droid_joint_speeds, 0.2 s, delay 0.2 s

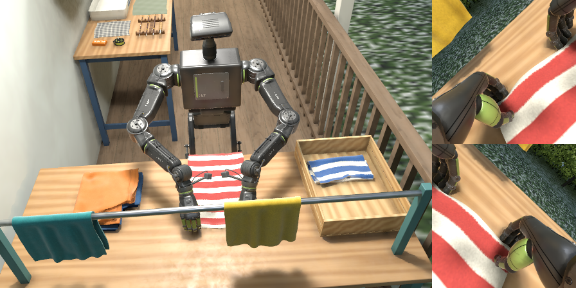R joints 74 23 -88 66 55 -49 44, 650 -101 816, -2 5 -100, 99 17 -1, 32, tips 15 22 124, 21 69 125, 4 68 125, -13 69 122, -28 75 110. L joints 74 22 -88 66 55 -50 46, 646 88 816, -3 -6 -100, -99 17 2, 32, tips 15 -22 124, 21 -70 125, 4 -69 125, -12 -69 122, -28 -73 109. Torso joints 390. Base. Camera 1643 -37 2119, -75 2 -66, 6 100 -3

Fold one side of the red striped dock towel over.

[-0.01, 0.05, 0.00, 0.09, -0.04, -0.02, 0.06, 0.79, 0.001, 0.005, 0.002, 0.000, -0.015, 0.000, 0.000, -0.015, 0.000, 0.000, -0.015, 0.000, 0.000, -0.012, 0.000, -0.01, 0.05, 0.00, 0.09, -0.03, -0.02, 0.05, 0.80, 0.003, -0.011, -0.001, 0.000, 0.011, 0.000, 0.000, 0.015, 0.000, 0.000, 0.015, 0.000, 0.000, 0.014, 0.000, 0.000, 0.000, 0.000, 0.00]
